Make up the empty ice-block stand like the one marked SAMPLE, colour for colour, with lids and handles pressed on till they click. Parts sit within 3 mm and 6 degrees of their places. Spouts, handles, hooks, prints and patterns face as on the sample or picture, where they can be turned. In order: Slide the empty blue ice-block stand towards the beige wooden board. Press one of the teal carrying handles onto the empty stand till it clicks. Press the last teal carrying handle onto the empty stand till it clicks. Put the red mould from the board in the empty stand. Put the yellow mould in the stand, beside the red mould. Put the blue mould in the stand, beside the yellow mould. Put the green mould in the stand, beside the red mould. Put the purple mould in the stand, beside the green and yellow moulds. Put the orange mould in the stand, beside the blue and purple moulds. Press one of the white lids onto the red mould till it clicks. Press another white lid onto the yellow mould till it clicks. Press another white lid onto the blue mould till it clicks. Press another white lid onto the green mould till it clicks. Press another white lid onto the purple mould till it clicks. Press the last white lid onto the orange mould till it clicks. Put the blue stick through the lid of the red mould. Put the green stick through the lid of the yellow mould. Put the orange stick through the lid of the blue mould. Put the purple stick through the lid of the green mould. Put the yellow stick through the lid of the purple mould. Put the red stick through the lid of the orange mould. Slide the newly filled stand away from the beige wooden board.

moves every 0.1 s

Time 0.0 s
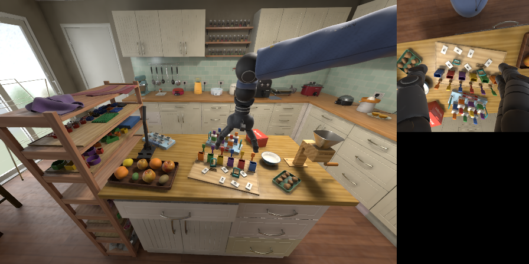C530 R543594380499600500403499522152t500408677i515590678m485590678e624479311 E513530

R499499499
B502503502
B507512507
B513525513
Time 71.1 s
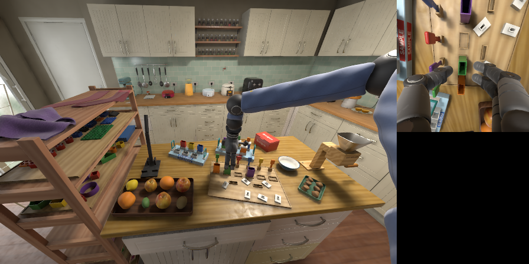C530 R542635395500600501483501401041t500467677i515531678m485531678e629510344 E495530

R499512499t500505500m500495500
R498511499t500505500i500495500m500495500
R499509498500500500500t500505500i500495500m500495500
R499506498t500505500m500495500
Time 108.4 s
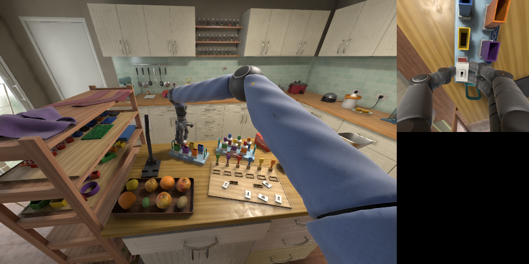C530 R470634453499600501460501408021t500476676i515519678m485520678e540521370 E495530

Rt500498500i500502500m500502500
R499503498t500497500i500503500m500503500
Rt500496500i500504500m500504500
Rt500495500i500507500m500508501
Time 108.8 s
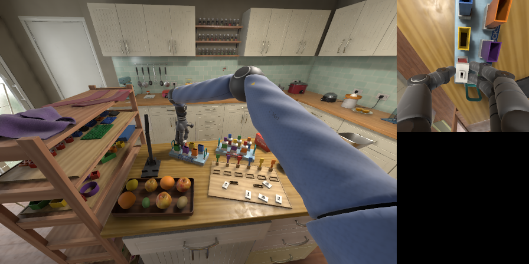C530 R470635452499600501460501408027t500473676i515522678m485522677e541521370 E495530

Rt500497500m500507501
Rt500499500m500508501
R499499498m500508501
Rm500508501
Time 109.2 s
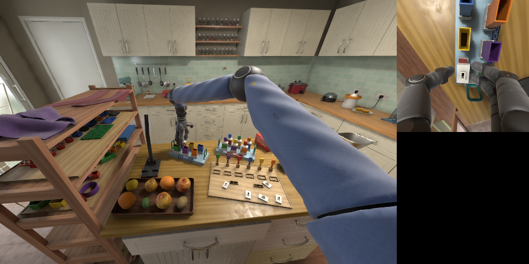C530 R470635452499600501460501408035t500470676i515528678m485526678e541521370 E495530

hold
Rm500506501
hold
Rm500504501
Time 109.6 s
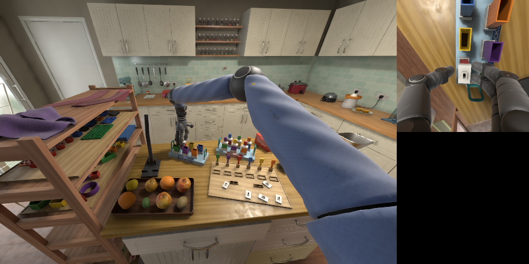C530 R470635452499600501460501408037t500470676i515528678m485530678e541521370 E495530

hold
Rm500502500
hold
Rt500496500i500504500m500505500
R499493498t500493500i500507500m500509500
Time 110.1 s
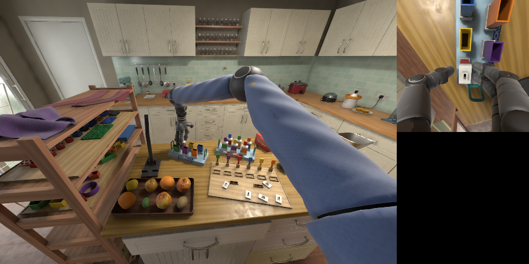C530 R470635452499600501460501408040t500468676i515530678m485532678e541521370 E495530

R500486498i500507500m500510500
R503481494500498499500
R508480488500497499500m500499500
R518483476500493500500
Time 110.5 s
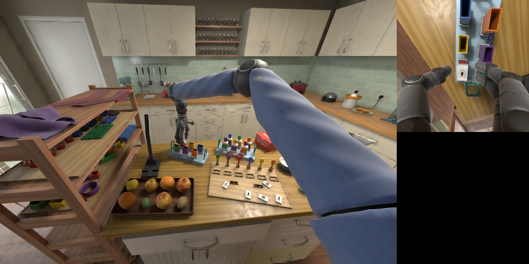C530 R472628449500600501463501407052t500463676i515536678m485539678e544516368 E495530

R529488465500487500500m500496500
R537493456499481500500e555477491
R540496451499477500500e554477489
R541497448498474499500e553479486
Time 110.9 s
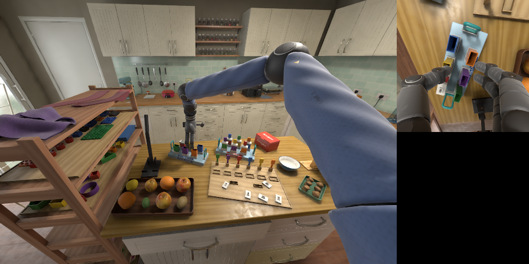C530 R488626431500600502492502400051t500463676i515536678m485536678e567505365 E495530

R541498447498472499500e551482485
R540500448498470499500e549483483
R541501448498469500500e547484481
R541503448498469499500
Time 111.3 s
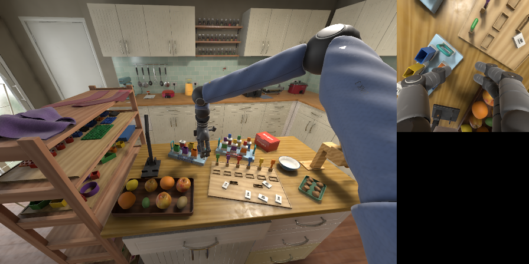C530 R505626409500600502534502406051t500463676i515536678m485536678e588496357 E495530

R542504448498469499500
R541506448498471499500
R540509449499473499500e542495480
R539515450499476499500e538500482
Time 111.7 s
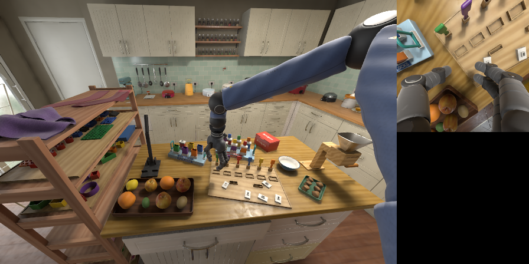C530 R523630388501600502570501428051t500463676i515536678m485536678e607492348 E495530

R537521453499479500500
R530527461498485500500e540531495
R522531471499491499500e540550504
R512528484499495499500e526546508
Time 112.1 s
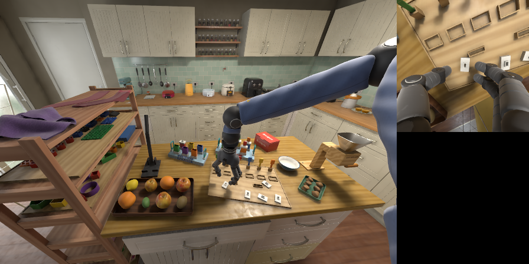C530 R535642374500600501582500443051t500463676i515536678m485536678e624503345 E495530

R504520493e514533507
R499508497e507519504
Re504509501
R499498498
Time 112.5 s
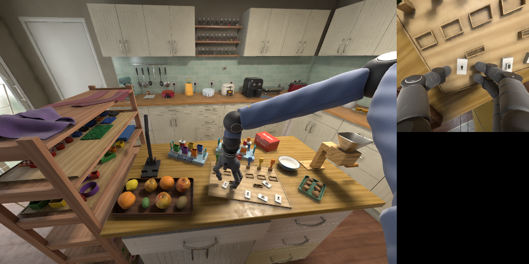C530 R535646373501600501583500444051t500463676i515536678m485536678e627512346 E495530

hold
R499500499t500503500i500497500m500496500
R499503500t500505500i500495500m500495500
R499507500m500495500
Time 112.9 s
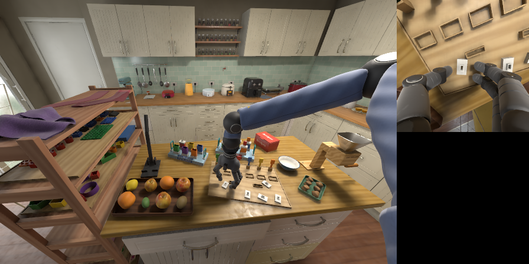C530 R535647374501600501583500444044t500466676i515533678m485533678e627512347 E495530

R499510500500501500500t500505500i500495500m500495500
R499510499t500504500i500495500m500495500
R499507499t500504500i500495500m500495500
R499505499t500504500i500495500m500495500
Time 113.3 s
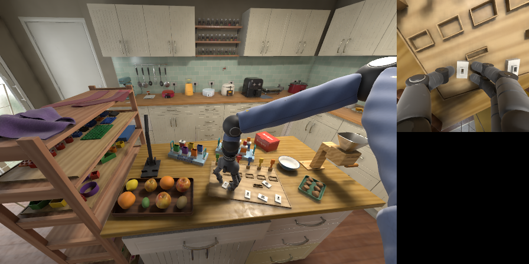C530 R535651374501600501582500443034t500471676i515527678m485527678e626515348 E495530

Rt500504500i500495500m500495500
Rt500504500i500495500m500495500
Rt500504500i500495500m500495500
Rt500504500i500495500m500495500
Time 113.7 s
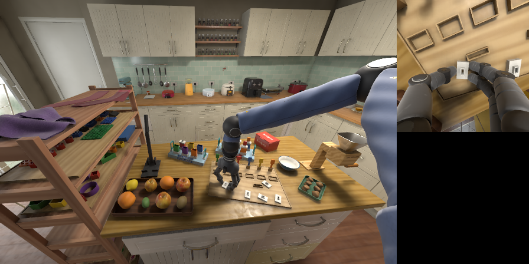C530 R535652374501600501582500443024t500475676i515522678m485522678e626516349 E495530

Rt500504500i500495500m500495500
Rt500501500i500499500m500499500
Rt500503499i500498499m500497499
R499494499t500505498i500497498m500497498
R499486499
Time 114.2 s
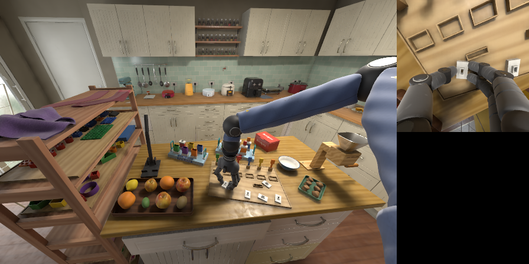C530 R535650374501600501582500443022t500476676i515520678m485520678e626515348 E495530

R496473503500501500500t500506498i500496499m500496499e501485493
R492461508500502500500e498478492
R483457521500507500500e488478498
R475460534500514499500e477483507
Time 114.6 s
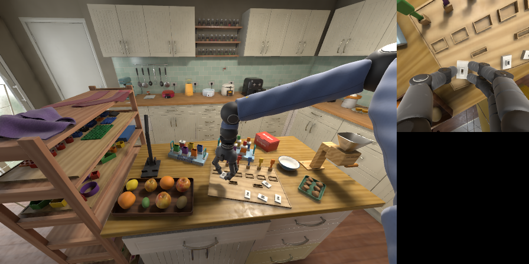C530 R530635380501600501578500437021t500477676i515520678m485520678e624507346 E495530

R468470544500521499500e466489515
R464478549500525500500e462495518
R465485549500529500500
R466488548501531500500
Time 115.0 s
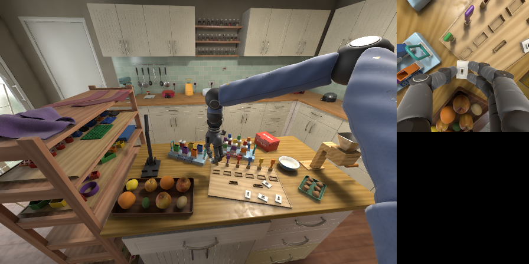C530 R517627400501600499548499412021t500477676i515520678m485520678e609503353 E495530

R466492546501531500500
R466493545501531500500e458511520
R466496546501531500500e455512520
R465497548501531499500
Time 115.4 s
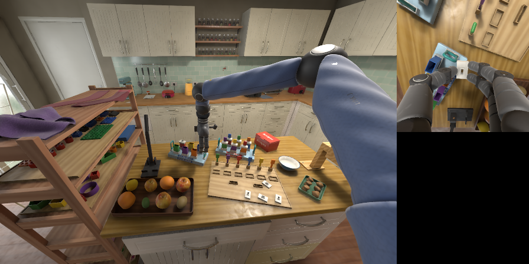C530 R502625421500600498504498400021t500477676i515520678m485520678e591507361 E495530

R464500549501530500500e448515518
R464501548502528500500e443508513
R469501543502522500500e447508510
R474502536502516500500
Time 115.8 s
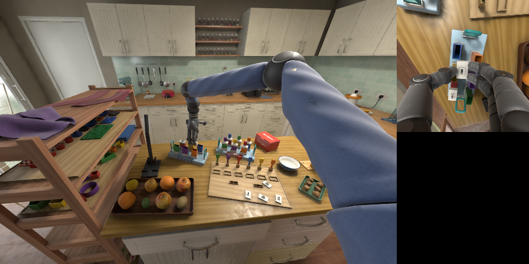C530 R489625440500600497468497405021t500477676i515520678m485520678e568511367 E495530

R483505525502509500500
R490507514502504500500
R496504505502502500500
R499501500
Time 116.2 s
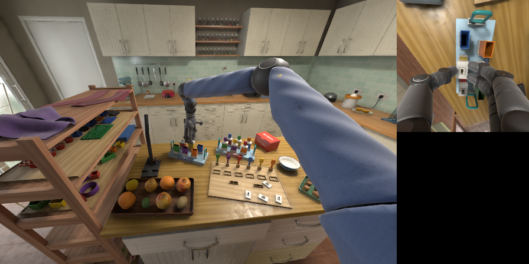C530 R485628446499600499461498408021t500477676i515520678m485520678e559515369 E495530

hold
R499499499
hold
R498500498501498499500
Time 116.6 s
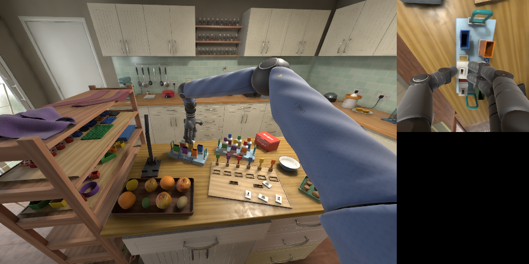C530 R485628446499600499461499408021t500477676i515520678m485520678e559516369 E495530

R496502496502496498500
R496503496
R498503497
R500504498
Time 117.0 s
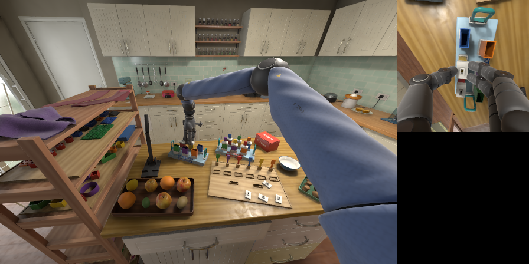C530 R484630445501600501464501407021t500477676i515520678m485520678e559515369 E495530

R500505498
R499505498
R499504499
R499498499
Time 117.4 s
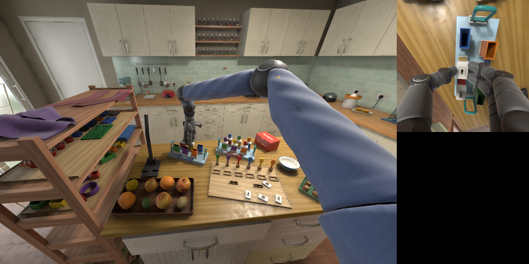C530 R484632445501600501464501407021t500477676i515520678m485520678e559517369 E495530

hold
hold
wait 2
R499499498
Ri500496499m500495499
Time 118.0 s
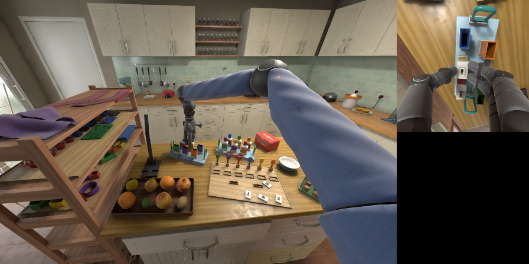C530 R484631445501600501464501407021t500477676i515520678m485520678e559517369 E495530

Rt500513496i500490497m500489496
R499500499t500523490i500482493m500481492
Rt500529487i500478491m500477490
R499501499t500527487m500478491
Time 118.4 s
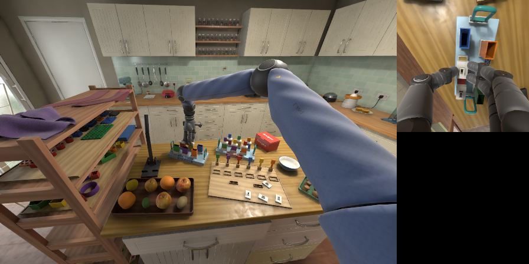C530 R484631445501600501464501407017t500479675i515518677m485518677e559517369 E495530

R499502499t500522491i500483493m500482493
R499504498t500518493i500486495m500485495
R499505498t500514495i500488496m500488496
R499507498t500511496i500491497m500490496
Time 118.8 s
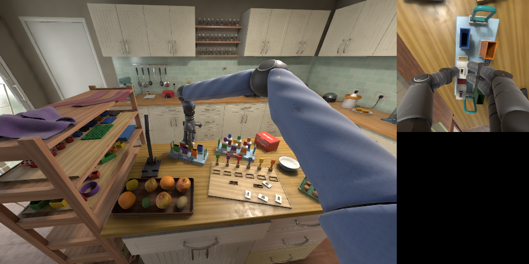C530 R484631446501600501464501407017t500479676i515518678m485519678e559517370 E495530

R499509499t500507498i500494498m500493498
R499511499t500503499i500497499m500496499
R499512498
R499513498
